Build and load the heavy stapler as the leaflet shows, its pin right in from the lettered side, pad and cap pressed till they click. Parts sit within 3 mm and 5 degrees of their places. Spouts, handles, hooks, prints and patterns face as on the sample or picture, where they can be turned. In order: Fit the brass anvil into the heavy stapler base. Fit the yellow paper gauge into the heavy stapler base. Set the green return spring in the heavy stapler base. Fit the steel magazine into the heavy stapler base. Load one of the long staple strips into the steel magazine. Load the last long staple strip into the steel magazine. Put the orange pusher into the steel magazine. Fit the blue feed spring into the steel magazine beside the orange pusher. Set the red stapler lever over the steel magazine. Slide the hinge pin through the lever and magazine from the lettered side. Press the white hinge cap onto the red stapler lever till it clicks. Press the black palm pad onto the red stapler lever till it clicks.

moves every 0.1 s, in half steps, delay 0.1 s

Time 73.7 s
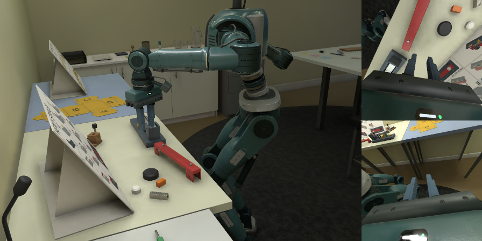C522 R559603712424547455449501586025e626590668 L469603486500600501435501424027e545547480

L522514390497470500500
L522528393497470500500
L520540397500470500500e499504498
L520552401500472500500e490506497
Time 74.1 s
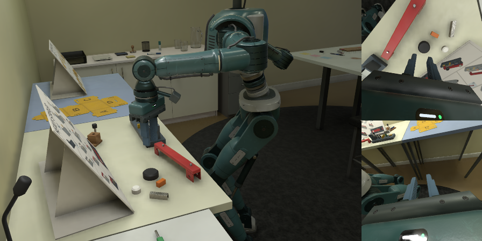C522 R559603712424547455449501586025e626591668 L474607463500600500454500411027e546547480

L518560408498474501500e476504498
L515562421497478500500e470502497
L512556433497480500500e467504500
L508544451498486501500e468504501
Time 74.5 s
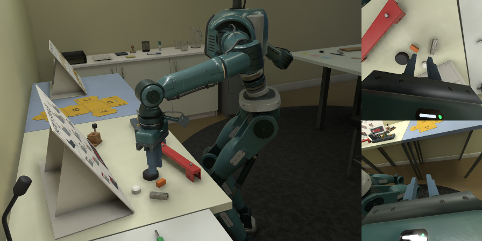C522 R559603712424547455449501586025e626591668 L477619445500600500470501404027e540548480

L507530467500490500500e477504503
L504516482500494500500
L500506493
L499502498
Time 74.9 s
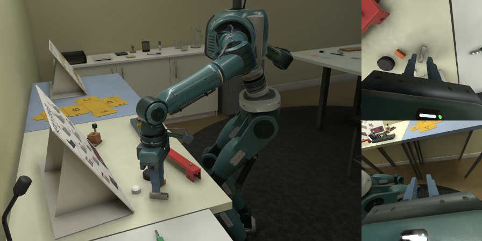C522 R559603712424547455449501586025e626591668 L478625439500600501477501403027e537549480

L500500500
hold
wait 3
L500512500
L500522500
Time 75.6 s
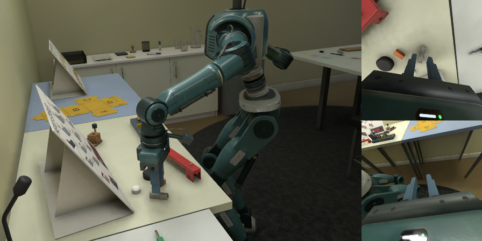C522 R559603712424547455449501586025e626591668 L478625439500600500477500403027e537549480

L500526500
L501520502
L501510502
L500504500
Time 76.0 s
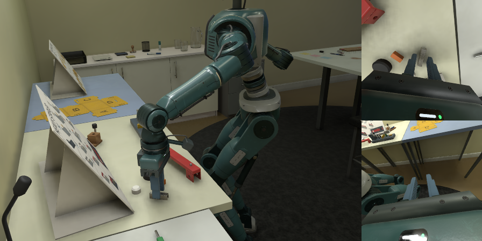C522 R559603712424547455449501586025e626591668 L478629439500600500477500403027e535549480

hold
L500500500500500500482
hold
hold
